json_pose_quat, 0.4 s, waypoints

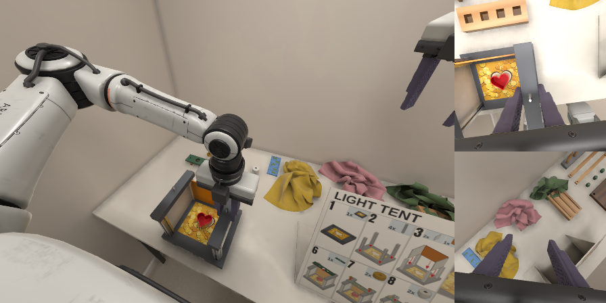R 604 -266 414, 20 -27 -94, -79 -61 0, 69. L 338 108 160, 0 0 -100, -1 -100 0, 30. Base. Head 22 41. Camera 148 31 566, 70 28 -66, 37 -93 0
{"right": {"position": [0.604, -0.266, 0.414], "rotation": [0.078, 0.883, -0.436, 0.154], "gripper": 0.069}, "left": {"position": [0.338, 0.108, 0.160], "rotation": [0.001, 1.000, -0.003, 0.000], "gripper": 0.030}, "base": [0.000, 0.000, 0.000], "head": [0.383, 0.717]}

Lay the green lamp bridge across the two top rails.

{"left": {"position": [0.337, 0.109, 0.157], "rotation": [0.002, 1.000, -0.003, -0.001], "gripper": 0.045}}
